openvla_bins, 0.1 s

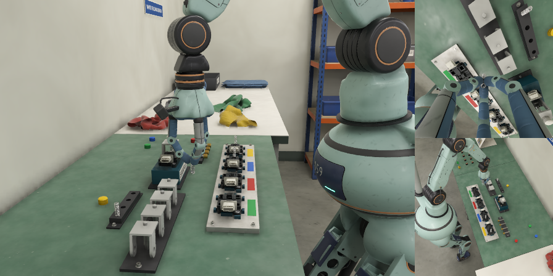R -32 41 760, 2 96 27, -41 -24 88, 4, tips 0 -10 146, 8 4 146, -9 5 146. Base. Camera 364, -2 -96 -27

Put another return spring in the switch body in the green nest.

144 134 132 128 128 128 0 128 128 128 128 128 128 128 128 128 128 128 128
